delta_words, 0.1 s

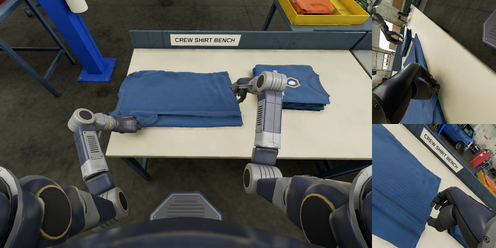R 240 578 471, -1 100 0, -9 0 100, 25, tips 15 26 124, 21 67 125, 4 67 125, -12 67 122, -28 69 109. L -246 667 351, 0 92 40, -100 0 0, 0, tips 14 -43 124, 22 -46 124, 9 -54 128, -13 -46 121, -28 -49 110. Base. Head 0 60. Camera 685, 0 87 50, 100 0 0

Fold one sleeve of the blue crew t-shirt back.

R close 1t500500500i500500500m500501500r500499500l500500500 L up 8 away 1t507464479i496519490m496516491r500500500l500500500 B500500500
